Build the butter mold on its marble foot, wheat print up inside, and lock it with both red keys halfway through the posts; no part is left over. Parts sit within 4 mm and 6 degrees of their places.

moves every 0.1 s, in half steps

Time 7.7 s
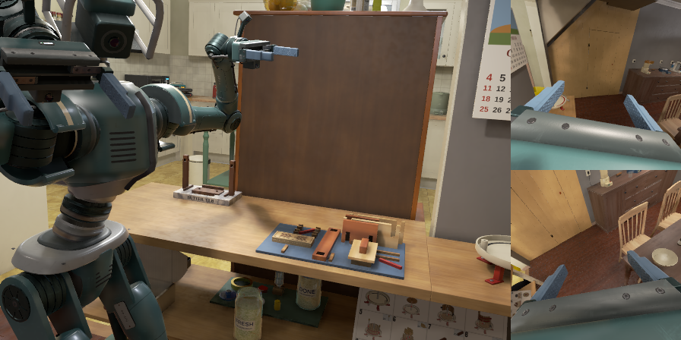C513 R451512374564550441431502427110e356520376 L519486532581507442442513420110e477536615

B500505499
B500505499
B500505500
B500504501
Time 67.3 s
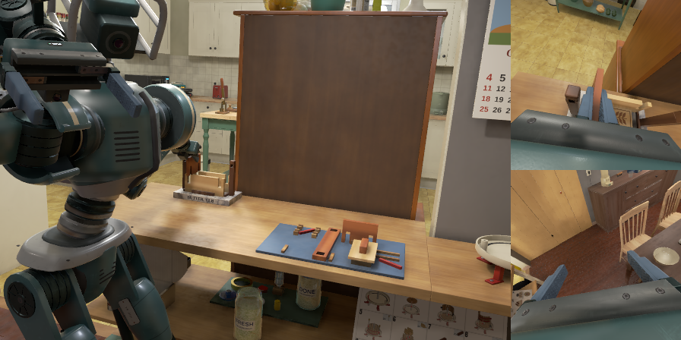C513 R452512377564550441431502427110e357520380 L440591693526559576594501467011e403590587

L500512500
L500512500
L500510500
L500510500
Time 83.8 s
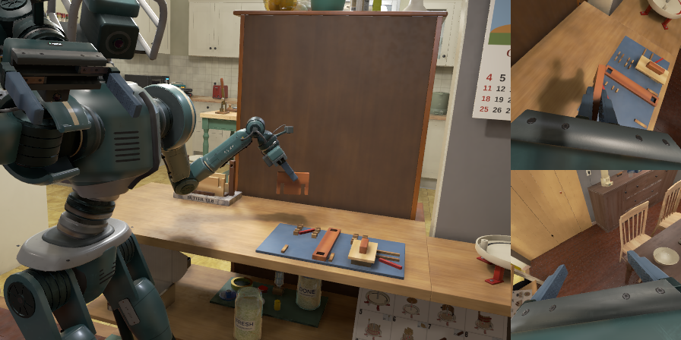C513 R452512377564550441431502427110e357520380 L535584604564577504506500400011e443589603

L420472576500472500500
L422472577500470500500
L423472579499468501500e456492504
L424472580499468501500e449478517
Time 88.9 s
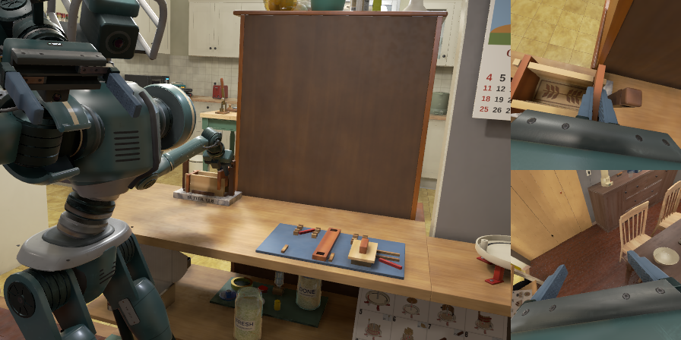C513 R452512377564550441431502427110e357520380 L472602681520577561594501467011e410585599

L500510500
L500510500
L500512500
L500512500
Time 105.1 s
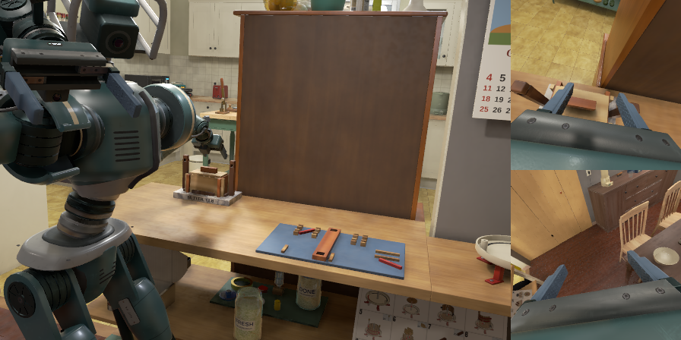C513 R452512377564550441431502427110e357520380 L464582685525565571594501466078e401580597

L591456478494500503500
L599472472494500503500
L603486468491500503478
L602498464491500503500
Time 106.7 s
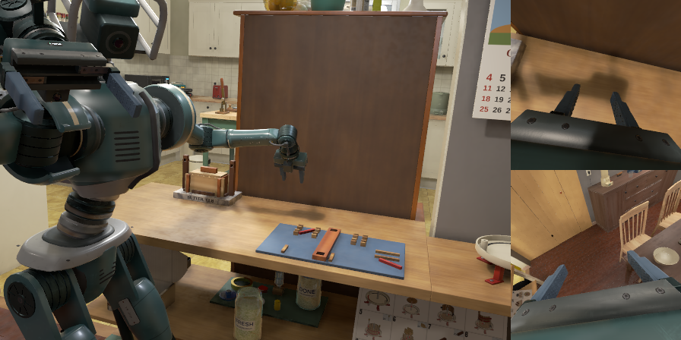C513 R452512377564550441431502427110e357520380 L540596637518582554594502466056e455557622

L550534417490502501500e565468492
L544530420490502501500e559480486
L539528425491500503500e552502479
L534530424491500503500e550530468
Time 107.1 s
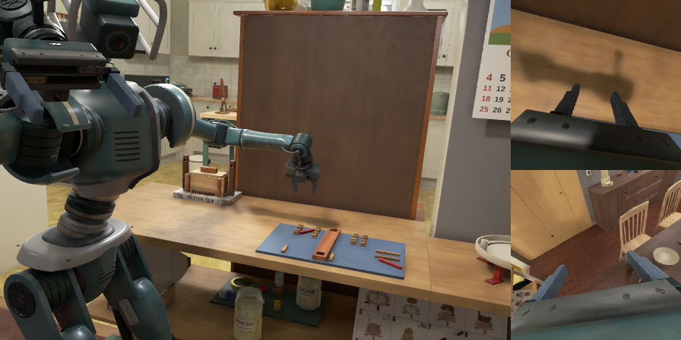C513 R452512377564550441431502427110e357520380 L549602621516586549594502466056e468552620

L536532411493502501500e551554455
L537532401493502501500e554556447
L536532397491502503500e556538448
L532530396491502503500e555518451
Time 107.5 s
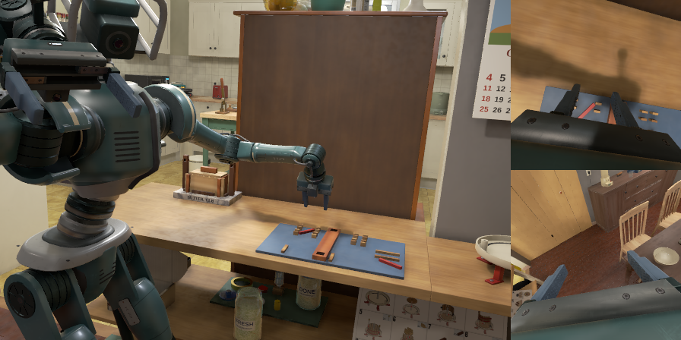C513 R452512377564550441431502427110e357520380 L557609599515588544594502465056e480562609

L526530396493500501500e550514451
L522530400493500501500e547512451
L516526408493502501500e540512452
L513522422494502503500e533508459
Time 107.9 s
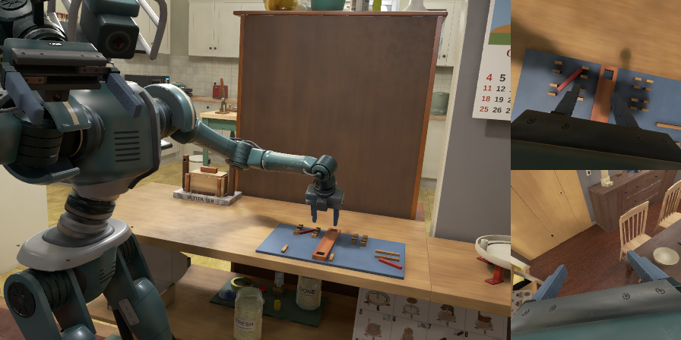C513 R452512377564550441431502427110e357520380 L561615578514591540593501464056e490565599

L510518436496500501500e527504465
L507514451e519506473
L504508468497500500500
L502504482
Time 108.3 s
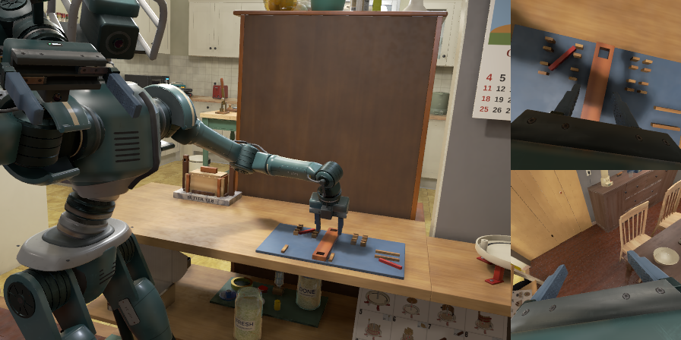C513 R452512377564550441431502427110e357520380 L562618569513591538594501465056e494566592

L500502492
hold
hold
hold
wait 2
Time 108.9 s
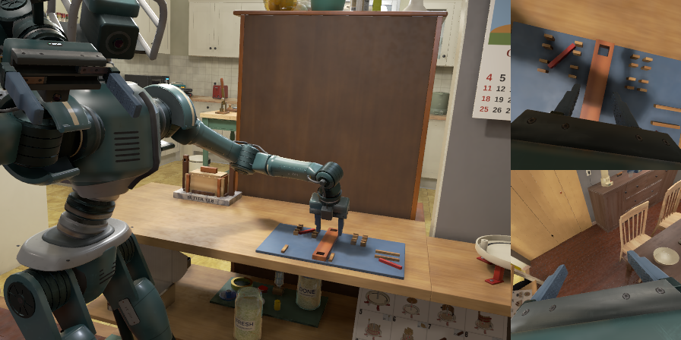C513 R452512377564550441431502427110e357520380 L562618568513592538593501465056e495567592

Le493520490
L501498501e489534483
L500500500e487538479
Le489536477
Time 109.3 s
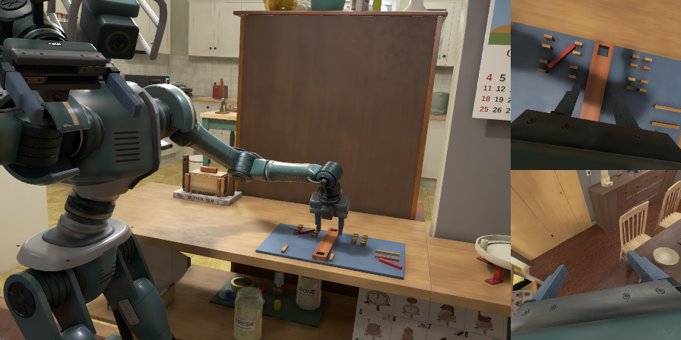C513 R452512377564550441431502427110e357520380 L562618569513592538593501464056e493572589

L500500500e489534474
Le489528477
hold
hold
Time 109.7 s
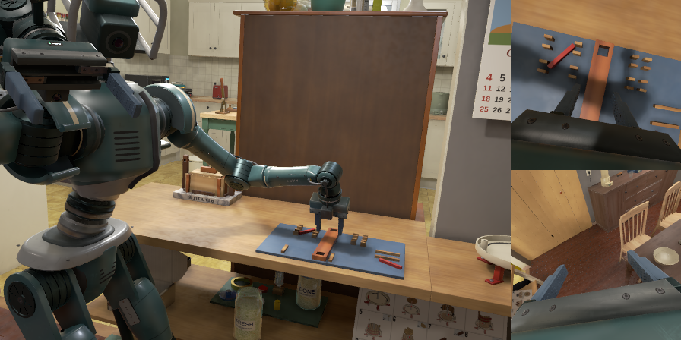C513 R452512377564550441431502427110e357520380 L562618568513592538593502464056e491578584

hold
L500504500
L501512499499500499500
L501522499e500494508
L500528500e503488514
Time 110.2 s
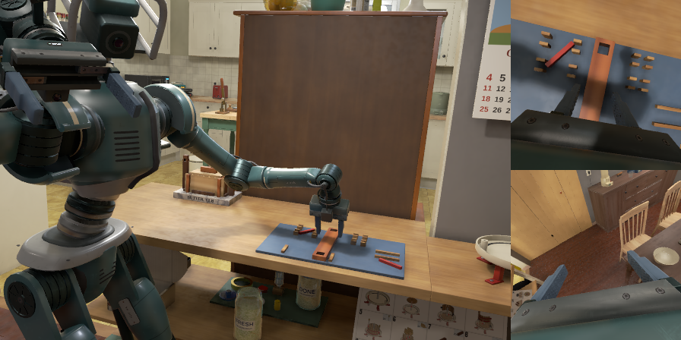C513 R452512377564550441431502427110e357520380 L562621568513592538593501464056e491578585

L501526501e503490511
L500522500e503494506
L500516500e501494504
L500510500e501494504
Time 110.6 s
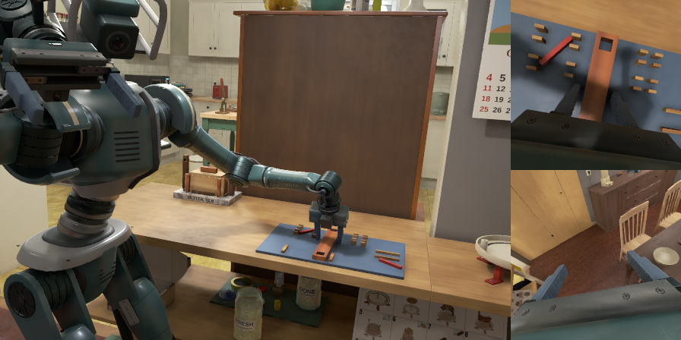C513 R452512377564550441431502427110e357520380 L562626569513592538593501465056e491576587

Le503496503
L500502500
hold
L500500500500500500460
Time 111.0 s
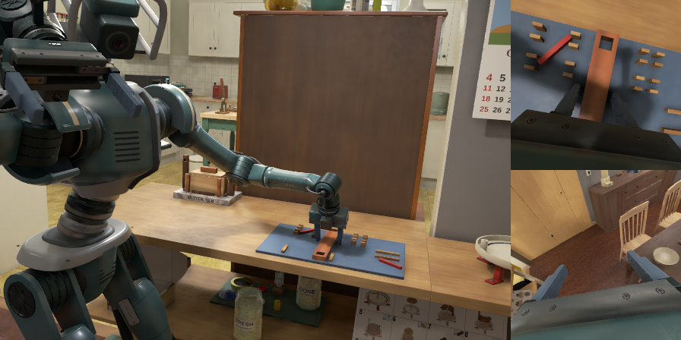C513 R452512377564550441431502427110e357520380 L562626569514592538593501464056e491575587

L500500500500500500460
L500500500500500500460
L500500500500500500460
L500500500500500500490
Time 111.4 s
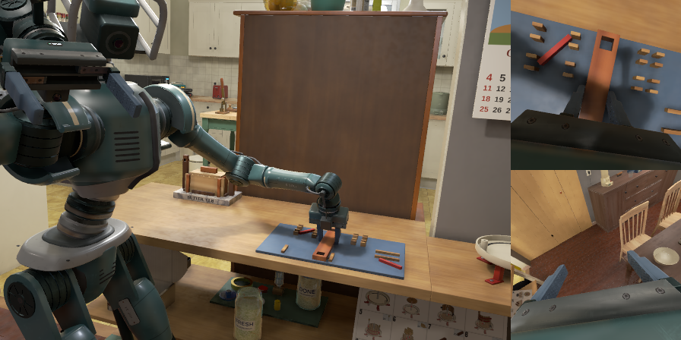C513 R452512377564550441431502427110e357520380 L563626569514592538593501464039e491575587

L500500500500500500490
L500500500500500500490
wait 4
L500492500
L499482501e504484510
L497472511500504500500e503472525
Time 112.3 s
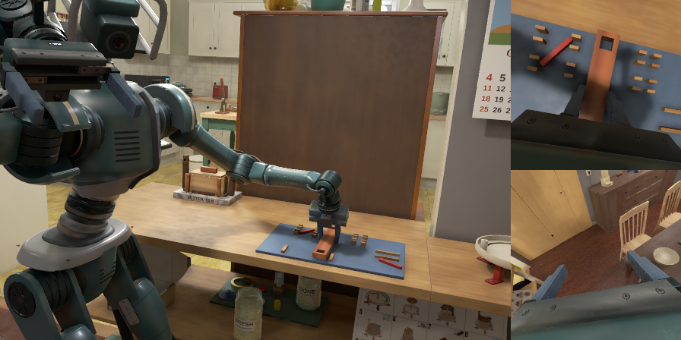C513 R452512377564550441431502427110e357520380 L562624569514592538593501464039e492574588

L493466521500510500500e497462542
L486462539500518500500e484456561
L477460556500524500500e467450575
L470460572499530501500
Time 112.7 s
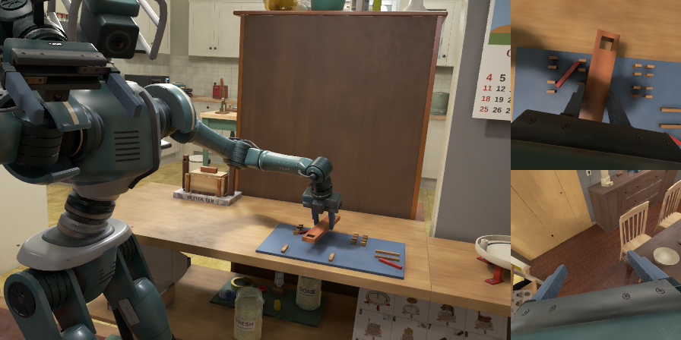C513 R452512377564550441431502427110e357520380 L559615579520592535587500451039e488565600

L465460582499536501500
L460462587500538500500
L457462587500538500500
L454462587500538500500
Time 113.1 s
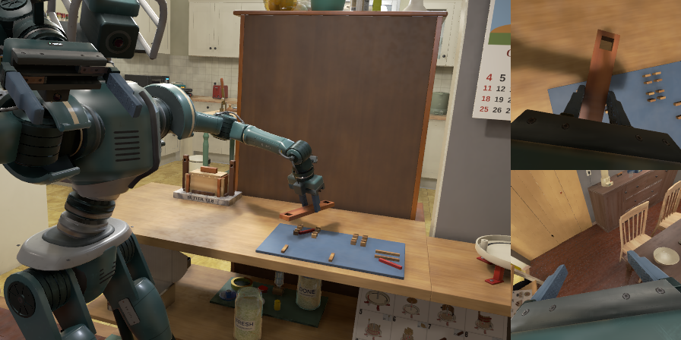C513 R452512377564550441431502427110e357520380 L550607597529592528570499428039e474544619

L453462589500538500500
L450462586500538500500e446324502
L447460586500536500500e445358487
L443462587500534500500e441390483
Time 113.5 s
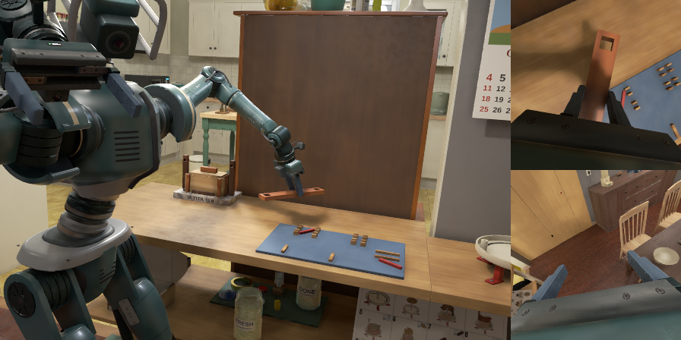C513 R452512377564550441431502427110e357520380 L539598616536591519547500412039e461508622

L441464586500534500500e439420484
L439466583500534500500e435444488
L437466582500532500500e424476499
L434468579500532500500e409504511
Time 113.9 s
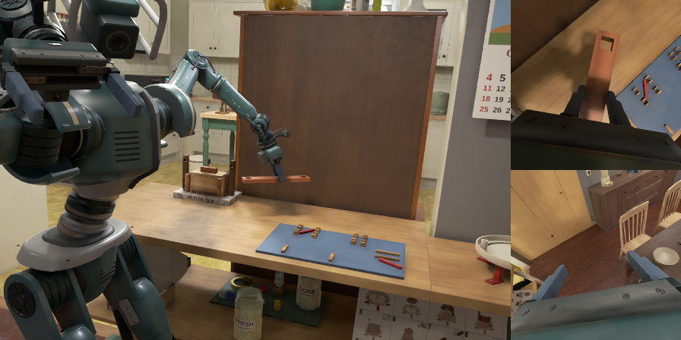C513 R452512377564550441431502427110e357520380 L526591634541591511525500403039e447495619

L432470576500532500500e402526515
L429470573501530501500e407534511
L426472570501528501500
L423472567501528501500
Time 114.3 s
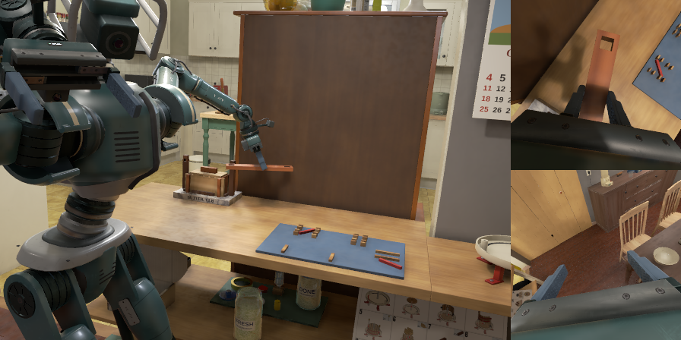C513 R452512377564550441431502427110e357520379 L510584651542591503504501400039e426502622

L420472567500528500500
L419472566500526500500
L418474564500522500500
L413478563501522501500
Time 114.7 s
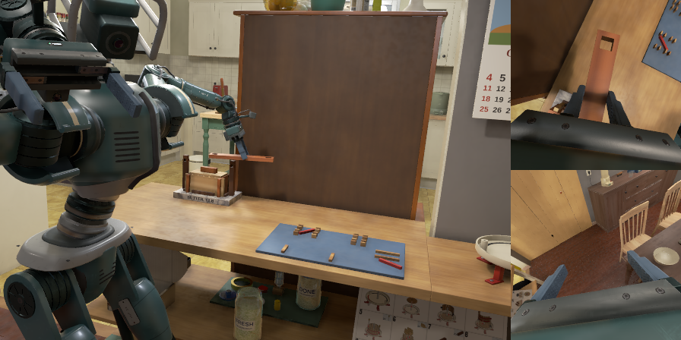C513 R452512377564550441431502427110e357520379 L492578665541591496487501401039e414509621

L410480563501520501500
L409484562501518501500
L411488557500518500500
L416496549500516500500
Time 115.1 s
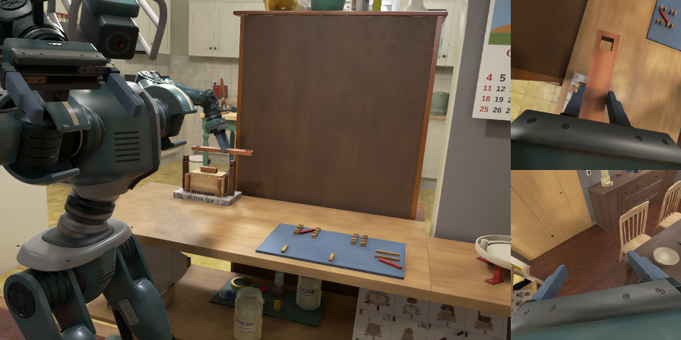C513 R452512377564550441431502427110e357520379 L472575677540591490473501404039e409514621

L425506540501512501500
L442516532501508501500
L459524521500506500500
L479524513
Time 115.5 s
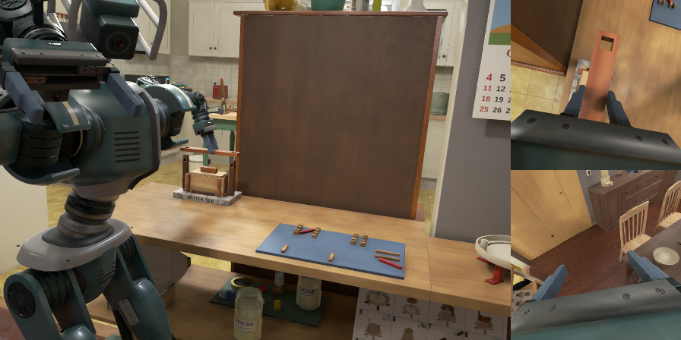C513 R452512377564550441431502427110e357520379 L461579683539591488468502405039e409519621

L490520507
L497510503501500501500
hold
hold
hold
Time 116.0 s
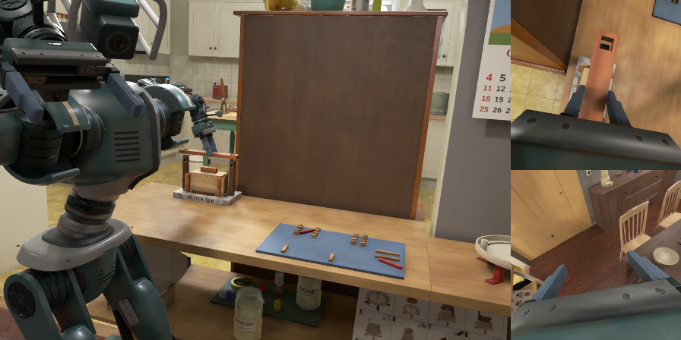C513 R452512377564550441431502427110e357520379 L460581684539592489468502405039e409520622

hold
L501502499
L501506499
L500510500
L500512500
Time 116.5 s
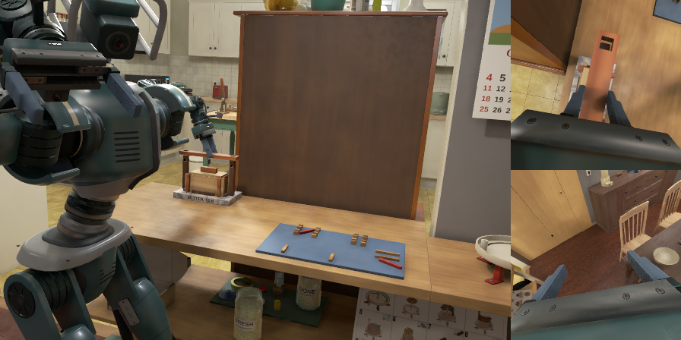C513 R452512377564550441431502427110e357520379 L460582684539592489468502405039e409521622

L500512500
L500510500
L500510500
L500512500
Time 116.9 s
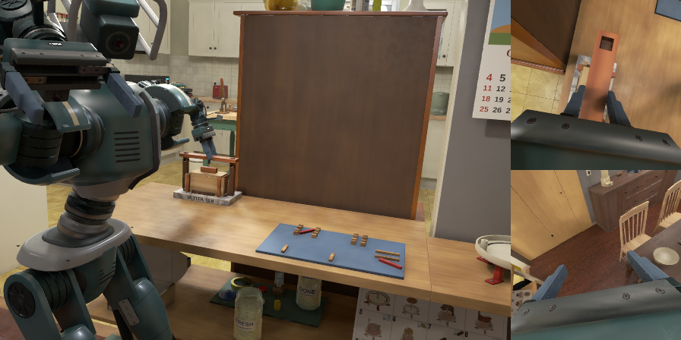C513 R452512377564550441431502427110e357520379 L460585684538592489468502405039e409522622

L500512500
L500510500
L500510500
L500510500
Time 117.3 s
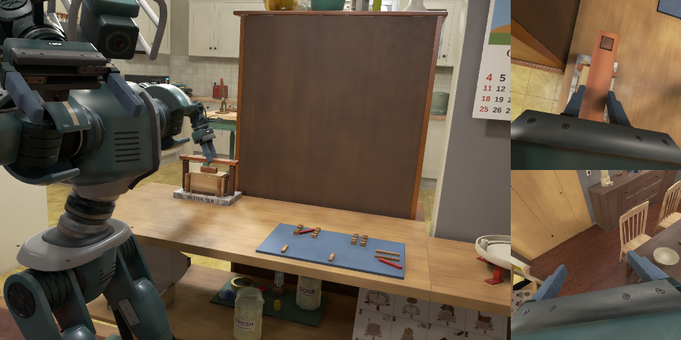C513 R452512377564550441431502427110e357520379 L460587684539592489468502405039e409523622

L500512500
L500512500
L500510500
L500510500
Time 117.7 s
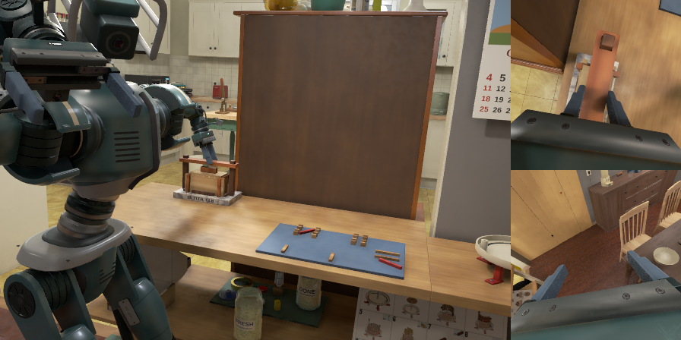C513 R452512377564550441431502427110e357520379 L460590684539592489468502405039e409524622

L500512500
L500512500
L499510499e497510500
L499510499e497510500
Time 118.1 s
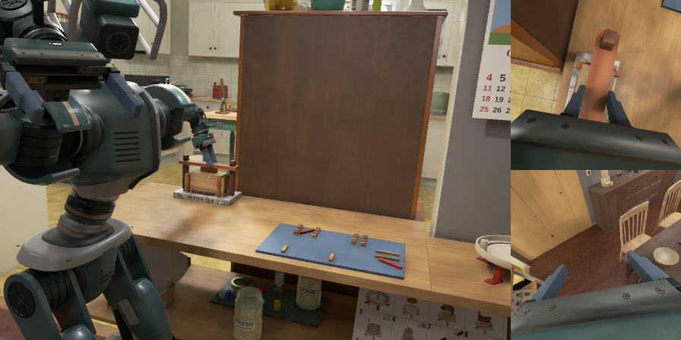C513 R452512377564550441431502427110e357520379 L460593684538592489468502405039e409526623

L500508500e500506500
Le501504501
L500500500
hold
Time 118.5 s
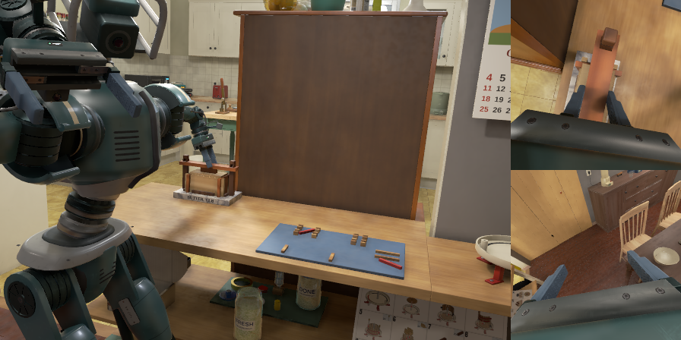C513 R452512377564550441431502427110e357520380 L460593684538592489468502405039e409527623

hold
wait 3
L500500500500500500511
hold
hold
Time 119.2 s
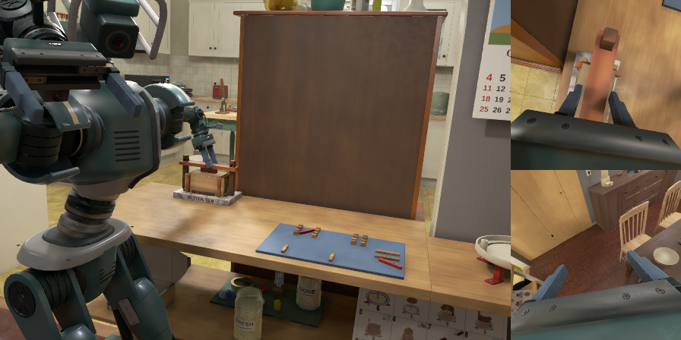C513 R452512377564550441431502427110e357520380 L460593684538592489468502405050e409527623

hold
hold
L500494500
L500484500
L504468499
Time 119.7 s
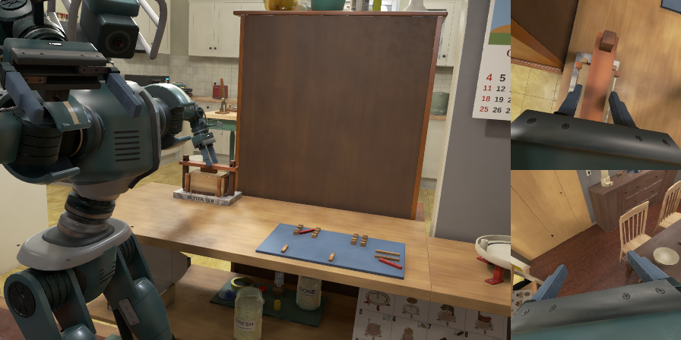C513 R452512377564550441431502427110e357520380 L460591684538592489468502405050e409526622

L510454496
L530446487500498500500
L554448478500494500500
L577462467499492499500
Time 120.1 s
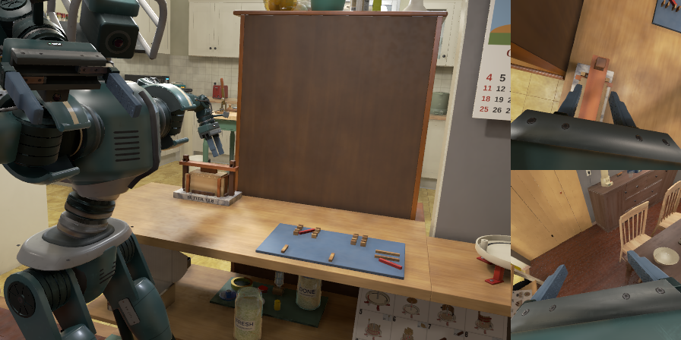C513 R452512377564550441431502427110e357520380 L469580680539592490471502404050e409519622

L589478457499490499466
L595494451500488497500
L594506447500486497500
L589514443500484497500
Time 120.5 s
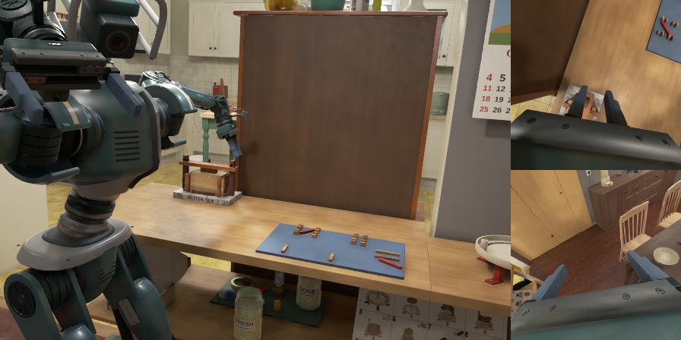C513 R452512377564550441431502427110e357520380 L489579669541591493480502402027e413514622

L587520440500484497500
L585524436500482497500
L584526434500482497500
L578528431499480499500
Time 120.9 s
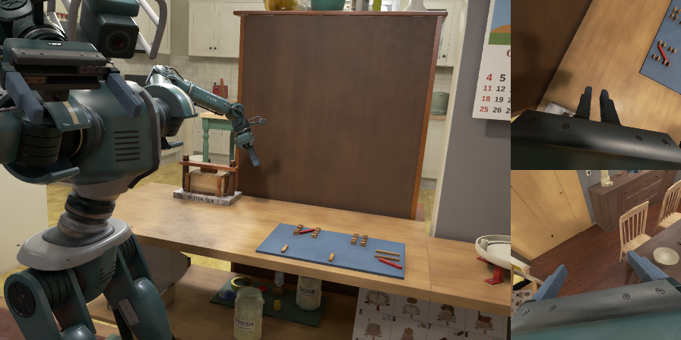C513 R452512377564550441431502427110e357520380 L508585655544590499492502400016e420509623

L573528431500478497500
L570530428500478497500
L568530424500478497500e572470496
L564532423500478497500
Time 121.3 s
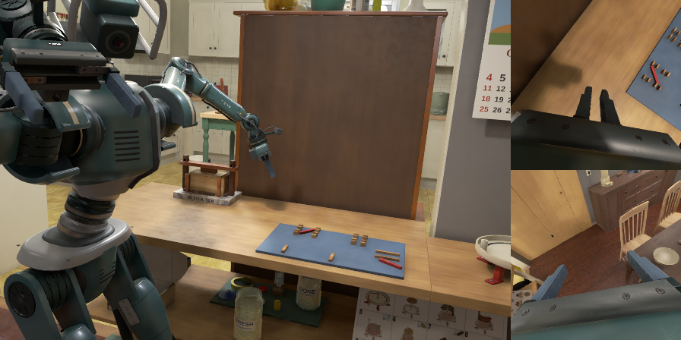C513 R452512377564550441431502427110e357520380 L523592639545589506508502400016e434502623

L557530424500476497500
L551530427500476497500
L544530428497478497500e576496486
L543532427497478497500e548534506
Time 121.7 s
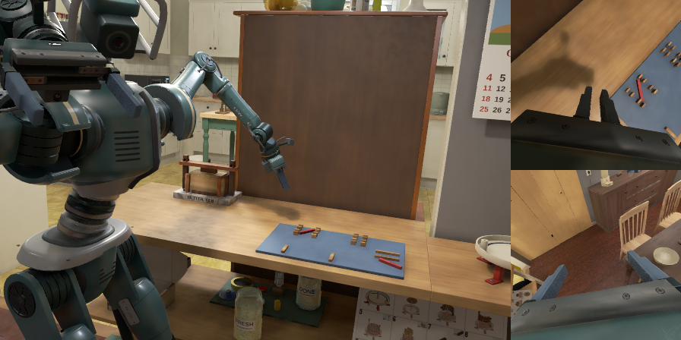C513 R452512377564550441431502427110e357520380 L534598623545589511523500403016e453497619

L546532424500476497500e537566520
L547534420503474497500
L546536415503472494500
L542536417501472496500
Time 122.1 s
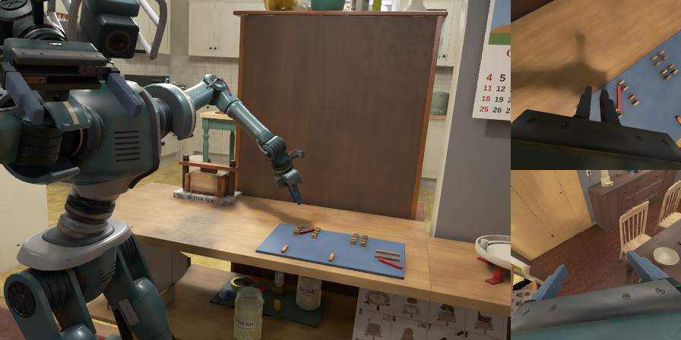C513 R452512377564550441431502427110e357520380 L543607604544588520542500409016e462514623

L536536425501474496500
L527536437501480499500
L519534451501484499500
L513530465501488499500
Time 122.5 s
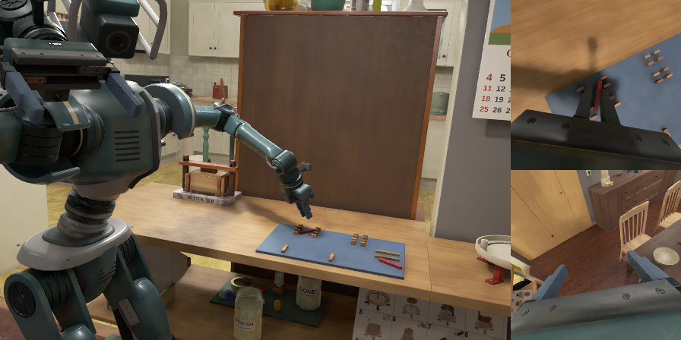C513 R452512377564550441431502427110e357520380 L548615592541587527554500416016e471537621

L509524480
L503518492500498500500
hold
hold
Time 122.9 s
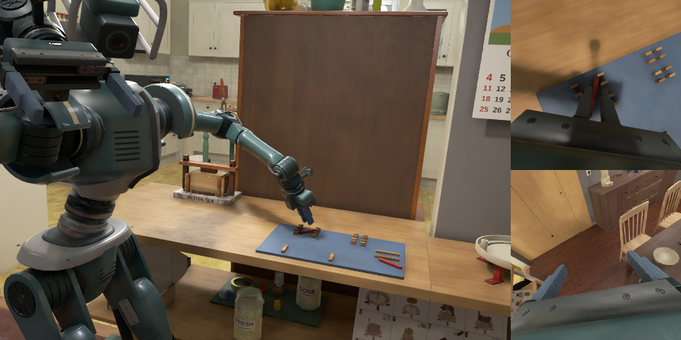C513 R452512377564550441431502427110e357520380 L549618590541587528556501417016e473543620

L500500500
hold
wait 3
Le494514500
Le492522500
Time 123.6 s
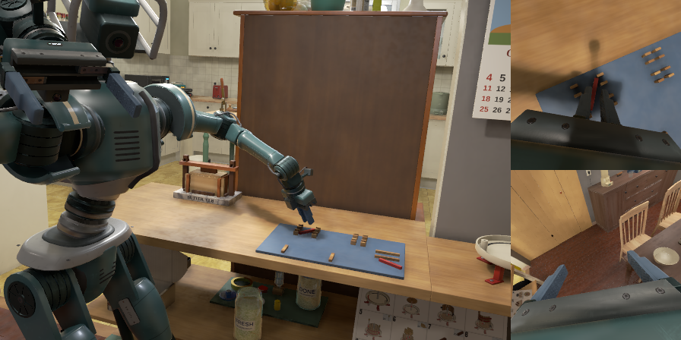C513 R452512377564550441431502427110e357520380 L549618590540587528556501417016e473544620

Le489528500
L501498499e486530500
Le486536497
L501500499e483544494
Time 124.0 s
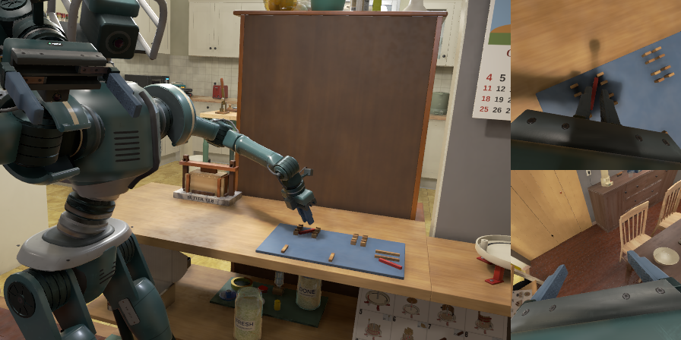C513 R452512377564550441431502427110e357520380 L549618590540587528556501417016e470550619

Le480552491
Le476560487
L501498501e476566481
Le476570476
